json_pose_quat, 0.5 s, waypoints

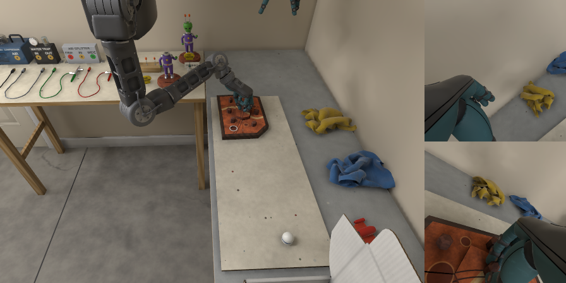R 439 -97 55, 8 -7 -99, 93 -35 10, 9, tips 14 33 124, 24 57 125, 6 57 125, -10 43 56. L 533 2 412, 0 0 -100, -100 0 0, 96, tips 15 12 123, 21 -106 124, 4 -106 125, -13 -107 122. Base. Camera 362 -1014 762, -4 71 -71, 100 6 0
{"right": {"position": [0.439, -0.097, 0.055], "rotation": [0.051, 0.820, 0.570, 0.015], "gripper": 0.009, "thumb": [0.014, 0.033, 0.124], "index": [0.024, 0.057, 0.125], "middle": [0.006, 0.057, 0.125], "ring": [-0.010, 0.043, 0.056]}, "left": {"position": [0.533, 0.002, 0.412], "rotation": [0.000, 0.708, -0.707, 0.000], "gripper": 0.096, "thumb": [0.015, 0.012, 0.123], "index": [0.021, -0.106, 0.124], "middle": [0.004, -0.106, 0.125], "ring": [-0.013, -0.107, 0.122]}, "base": [0.000, 0.000, 0.000]}

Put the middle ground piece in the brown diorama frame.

{"right": {"position": [0.441, -0.099, 0.046], "rotation": [0.009, 0.821, 0.570, 0.011], "gripper": 0.000, "thumb": [0.016, 0.045, 0.120], "index": [0.022, 0.048, 0.122], "middle": [0.006, 0.052, 0.123]}, "left": {"position": [0.532, 0.003, 0.412]}}
